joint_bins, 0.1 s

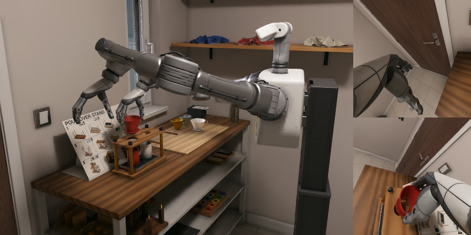R joints 73 26 -50 93 61 -77 25, 699 66 1123, -1 -1 -100, 67 74 -1, 85, tips 11 3 135, 26 105 137, 7 103 136, -11 102 131. L joints 97 78 -81 86 -107 87 -107, 677 410 1229, 0 0 -100, -71 -71 0, 104, tips 9 10 133, 25 -112 135, 7 -113 135, -11 -113 131. Torso joints 782. Base. Camera -7 1432 1564, 32 -91 -27, -94 -33 -1

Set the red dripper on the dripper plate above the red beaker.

128 128 128 128 128 128 128 172 128 128 128 128 128 128 128 128 128 128 129 128 128 128 128 128 128 128 128 255 128 128 128 128 128 128 128 128 128 128 128 128 128 128 128 128
